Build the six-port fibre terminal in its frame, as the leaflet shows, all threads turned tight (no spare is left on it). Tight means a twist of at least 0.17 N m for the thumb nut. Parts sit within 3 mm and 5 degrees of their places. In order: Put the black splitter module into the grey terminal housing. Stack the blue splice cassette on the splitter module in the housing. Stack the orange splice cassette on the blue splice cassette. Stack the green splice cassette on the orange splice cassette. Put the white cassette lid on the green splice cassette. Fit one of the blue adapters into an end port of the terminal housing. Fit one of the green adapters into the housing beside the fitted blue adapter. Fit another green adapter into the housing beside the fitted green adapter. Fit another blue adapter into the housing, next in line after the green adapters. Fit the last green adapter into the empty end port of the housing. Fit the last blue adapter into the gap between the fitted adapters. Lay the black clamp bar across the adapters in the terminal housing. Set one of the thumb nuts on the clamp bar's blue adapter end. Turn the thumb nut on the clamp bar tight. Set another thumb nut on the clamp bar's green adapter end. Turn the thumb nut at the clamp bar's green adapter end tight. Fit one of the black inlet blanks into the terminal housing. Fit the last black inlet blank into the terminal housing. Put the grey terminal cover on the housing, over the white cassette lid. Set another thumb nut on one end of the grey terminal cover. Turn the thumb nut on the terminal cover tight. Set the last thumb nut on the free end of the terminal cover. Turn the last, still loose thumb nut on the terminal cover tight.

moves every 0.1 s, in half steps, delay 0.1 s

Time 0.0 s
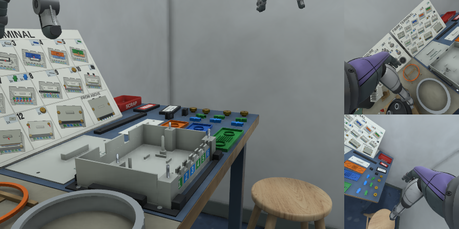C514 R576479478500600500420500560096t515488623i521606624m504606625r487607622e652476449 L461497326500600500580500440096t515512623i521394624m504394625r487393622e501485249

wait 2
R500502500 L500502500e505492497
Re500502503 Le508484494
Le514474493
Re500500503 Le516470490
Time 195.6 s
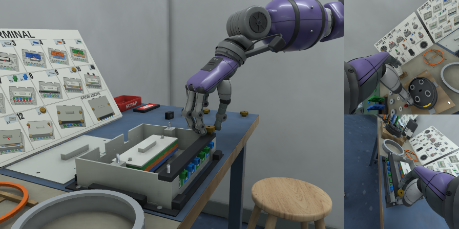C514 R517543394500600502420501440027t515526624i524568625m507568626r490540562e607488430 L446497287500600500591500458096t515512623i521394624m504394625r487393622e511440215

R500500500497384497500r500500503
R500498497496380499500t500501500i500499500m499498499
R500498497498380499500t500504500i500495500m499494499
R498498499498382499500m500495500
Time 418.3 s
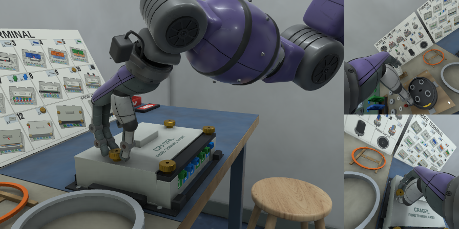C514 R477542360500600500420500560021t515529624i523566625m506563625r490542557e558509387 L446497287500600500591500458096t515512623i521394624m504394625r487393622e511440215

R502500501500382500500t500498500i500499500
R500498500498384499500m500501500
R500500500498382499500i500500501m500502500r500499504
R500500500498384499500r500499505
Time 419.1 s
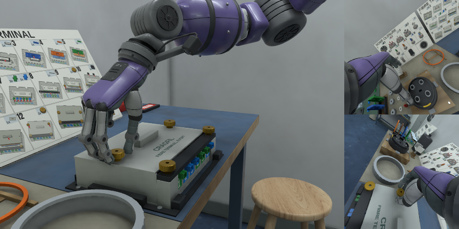C514 R477542360500600502439501421027t515526624i523568626m506568625r490541564e553489418 L446497287500600500591500458096t515512623i521394624m504394625r487393622e511440215

R498498499498386499500t500504501i500494500
R500498497498392499500t500504500i500494500m500495500
R500496497498410499500t500506500i500499500m500494500
R501498498498440499500t500506500i500499499m500494500
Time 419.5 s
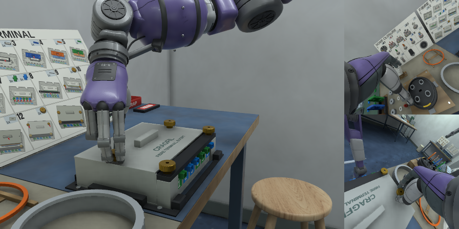C514 R477542360499600501512501401020t515530625i524564626m506564626r490540566e538482409 L446497287500600500591500458096t515512623i521394624m504394625r487393622e511440215

R502498501500470500500t500502499i500496499m500499499
Rt500506498i499493499m500498498r500500499
Rt500509496i499493498m500496497r500500497
Rt500510497m500495498
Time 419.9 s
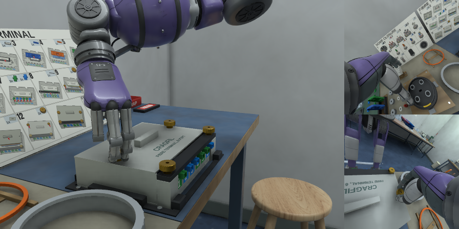C514 R477542360499600500539500408016t515531625i524562626m506562626r490540566e532480403 L446497287500600500591500458096t515512623i521394624m504394625r487393622e511440215

R500500500501506498500t501512496i499493497m500494497r500500497
R500500500500520500500i499493498r500500497
R500500500500544500500t501510497i499494499m500495498
R499500502500580500500t501508498i499495499m500496499r500501497e560522559
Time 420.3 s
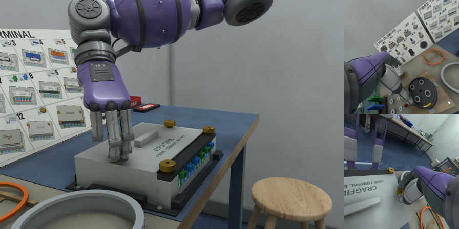C514 R477542360500600500534500406015t515532624i524561625m506561625r490540561e533480404 L446497287500600500591500458096t515512623i521394624m504394625r487393622e512440215

R499500502500604500500
R502500501499614502500m500496498r500501497
R500500500499610502500t501511497i499494498m500494497e578534541
R500500500499608502500t502512497i498493498r500501498
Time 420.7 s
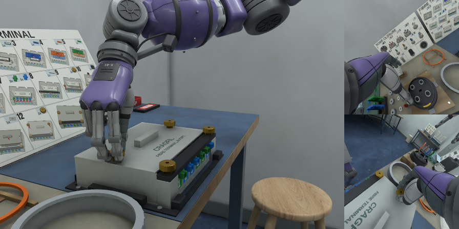C514 R477542360500600501470501405015t515532624i524561626m506562625r490541558e546485416 L446497287500600500591500458096t515512623i521394624m504394625r487393622e512440215

R500500500499608502500
R500500500499612502500r500501499
R500500500500616500500r500501499
R497500500502616501500
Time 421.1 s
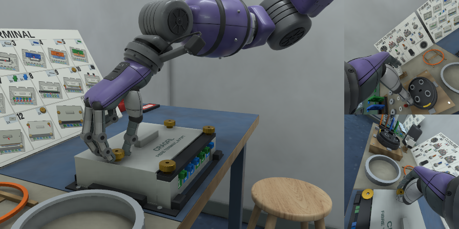C514 R477542360501600500412500452015t515532624i524562626m506562625r490542556e558494416 L446497287500600500591500458096t515512623i521394624m504394625r487393622e512440215

R497500500502618501500
R499500502502618501500
R499500502503616500500t501510497i499495498m500496498
R500500500503596500500t500503499i500498499m500499499
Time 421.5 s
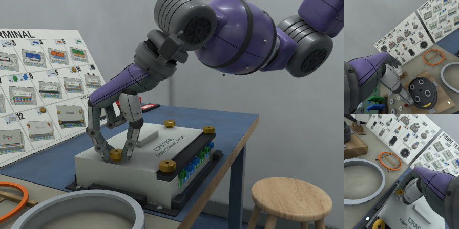C514 R477542360500600499405500530015t515531625i524561626m506561625r490543555e560506399 L447497287500600500591500458096t515512623i521394624m504394625r487393622e512440215

R500500500503566500500t499500500i500501500m500501500
R500500500501520498500t500499500i500502500m500502500
R500500500501480498500t501499500i500503500m500502500
R500500500501434498500t501498500i500503500m500503500e517490571
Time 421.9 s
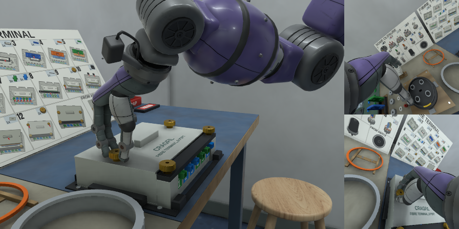C514 R477542360499600499429500570018t514529625i524562626m506562625r490543555e557509384 L446497287500600500591500458096t515512623i521394624m504394625r487393622e511440215

R500502500500402500500t501496499i500506500m500505500r500499502
R502502501500386500500i500504500r500499505
R502500501498382499500t500498500m500502501r500497506e511450607
R501500498498382499500r500498506
